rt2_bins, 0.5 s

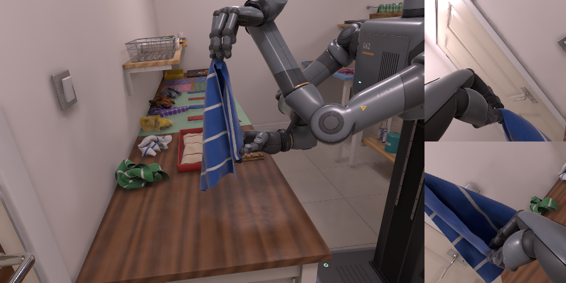R 552 146 1010, 60 80 1, 80 -60 0, 0, tips 17 39 124, 24 51 125, 6 49 125, -13 48 121. L 592 145 1253, 39 42 -82, -56 -59 -58, 0, tips 16 -38 125, 24 -53 126, 6 -52 126, -13 -48 121. Base. Camera 632 783 1325, -1 -91 -41, -100 5 -8

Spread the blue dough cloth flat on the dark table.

0 129 124 128 128 128 139 255 128 128 128 128 128 128 128 128 128 128 128 128 129 129 128 128 128 124 255 128 128 128 128 128 128 128 128 128 128 128 128 128 128 128
